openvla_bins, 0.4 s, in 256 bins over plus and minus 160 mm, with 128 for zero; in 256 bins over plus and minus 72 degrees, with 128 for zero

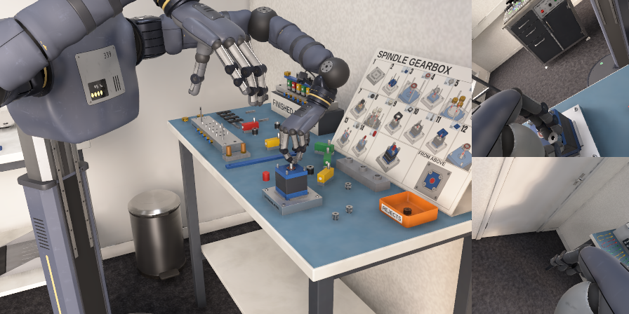R -14 -100 748, 5 92 38, 87 15 -47, 96, tips 15 -12 123, 21 106 124, 4 106 125, -13 107 122, -28 104 102. L 146 -1 1211, 5 92 38, 86 -23 45, 7, tips 16 -35 124, 25 -56 125, 6 -57 125, -10 -43 56, -22 -42 51. Base. Camera 575, -5 -92 -38

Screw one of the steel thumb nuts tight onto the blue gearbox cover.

128 128 128 128 128 128 255 128 128 128 128 128 128 128 128 128 128 128 128 128 128 128 128 128 127 132 205 160 0 128 128 128 128 128 128 128 128 128 128 128 128 128 128 128 128 128 128
